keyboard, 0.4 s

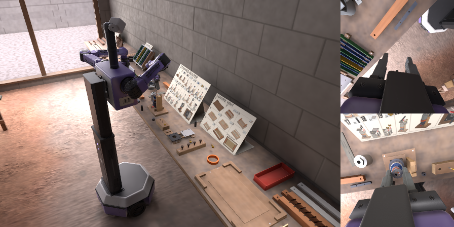R -121 906 1903, 20 98 10, 45 0 -89, 29. L -435 880 2168, 0 100 0, -49 0 -87, 48. Base. Camera 1131, 0 52 85, 100 1 0

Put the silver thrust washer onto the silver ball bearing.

R> f2 w1 x29
